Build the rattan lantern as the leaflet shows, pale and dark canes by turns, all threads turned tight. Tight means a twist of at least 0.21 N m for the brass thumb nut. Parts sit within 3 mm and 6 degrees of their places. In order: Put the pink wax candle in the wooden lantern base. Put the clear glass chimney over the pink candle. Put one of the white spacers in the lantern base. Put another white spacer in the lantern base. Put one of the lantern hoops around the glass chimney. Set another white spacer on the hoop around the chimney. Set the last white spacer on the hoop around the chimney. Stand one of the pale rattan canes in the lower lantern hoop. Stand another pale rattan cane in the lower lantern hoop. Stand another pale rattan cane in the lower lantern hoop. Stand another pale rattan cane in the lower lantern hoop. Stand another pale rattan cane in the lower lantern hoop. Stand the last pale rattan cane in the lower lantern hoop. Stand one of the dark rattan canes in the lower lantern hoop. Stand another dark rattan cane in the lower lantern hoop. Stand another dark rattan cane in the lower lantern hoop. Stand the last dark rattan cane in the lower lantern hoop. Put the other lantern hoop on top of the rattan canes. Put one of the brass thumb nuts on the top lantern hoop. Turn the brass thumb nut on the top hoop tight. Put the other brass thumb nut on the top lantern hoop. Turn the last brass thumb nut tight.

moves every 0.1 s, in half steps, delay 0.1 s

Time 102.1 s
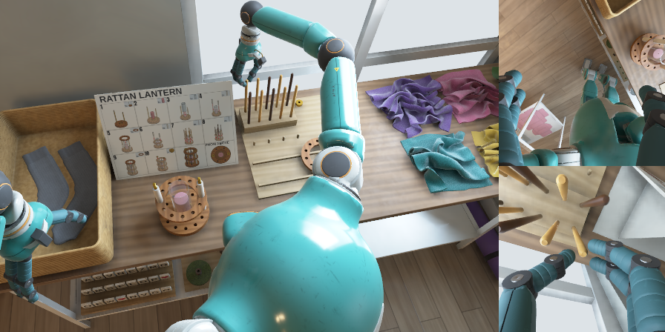C559 R509740479494599484420486441014t500484646i512515646m488517646e564675435 L423668302500600500540500592126t500575645i512426647m488426647e420646235

Rt500504499i500496500
Ri500496500
Rt500503499i500495499
Rt500505499i500494499
Rt500506499i500494498
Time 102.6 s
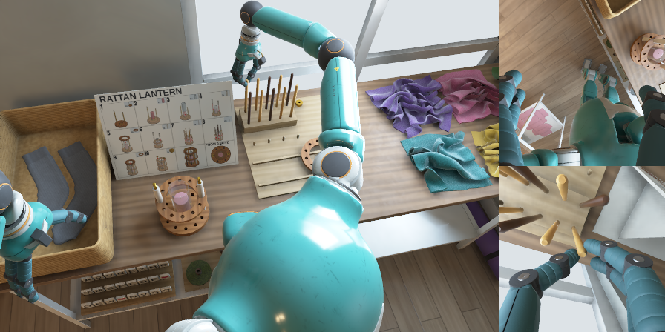C559 R509740479494599484420486441007t500489646i512510647m488517647e564675435 L423668302500600500540500592126t500575645i512426647m488426647e420646235

Rt500507499i500493498
Rt500507498i500492497
hold
hold
R500468500
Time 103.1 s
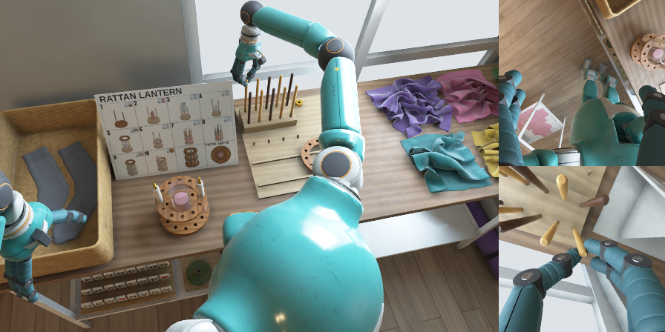C559 R509740479494599484420486441005t500491646i512510648m488517647e564675435 L423668302500600500540500592126t500575645i512426647m488426647e420646235

R500434500
R500408500
R500398500
R500394500e485460491
R500396500500498500500e479458490
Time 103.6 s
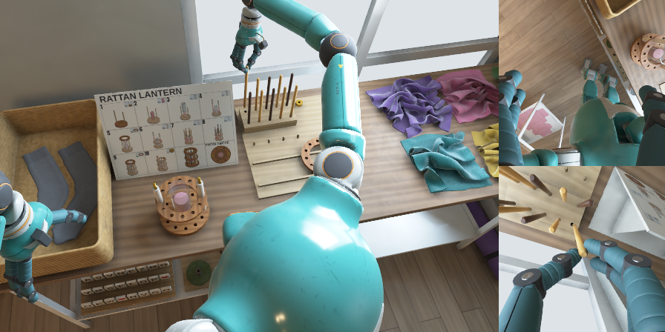C559 R509721478494599485420486441005t500491646i512510648m488517647e564669434 L423668302500600500540500592126t500575645i512426647m488426647e420646235

R500394500
R500398498
R500394500500498498500
R498398500
R496428496e454454480
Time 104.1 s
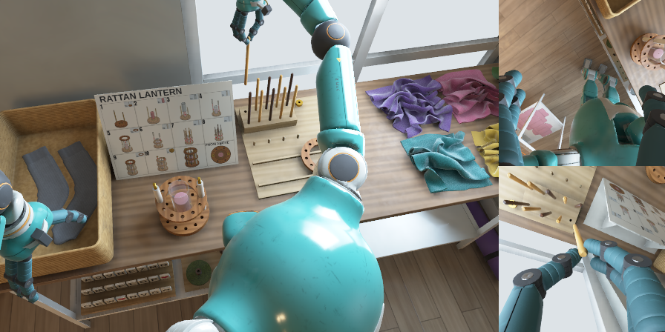C559 R509692478494599484421486440005t500491646i512510648m488517647e555658431 L423668302500600500540500592126t500575645i512426647m488426647e420645235

R497458494e471460483
R498468496e479474484
R497470494e477474486
R499472494e475474484
R497472494498500500500e466476477
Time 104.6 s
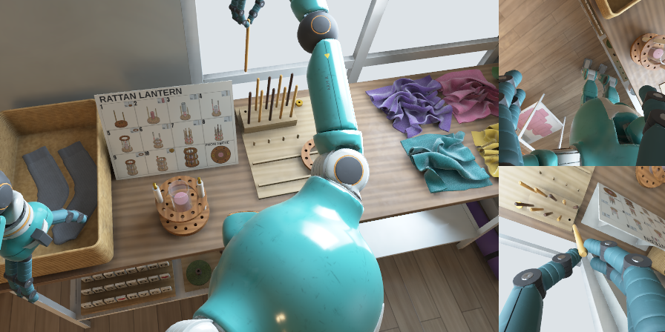C559 R508678477495599484421486440005t500491646i512510648m488517647e546649426 L423668302500600500540500592126t500575645i512426647m488426647e420645235

R491470485500500500500e474468479
R476458460e516460481
R464452430502498500500e544454482
R456482415e548466484 Le500500498
R450492409e548466484
